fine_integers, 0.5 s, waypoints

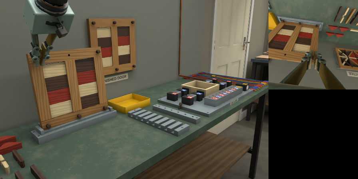R 920 501 302, 69 -1 -72, 1 100 0, 7. Base. Camera 88 803 412, 70 -65 -28, -69 -73 -3
91969,50070,30174,133,23776,-105,681,0,0,0

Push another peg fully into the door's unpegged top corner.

89606,50069,30243,67,23546,-23,841,16,9,-33
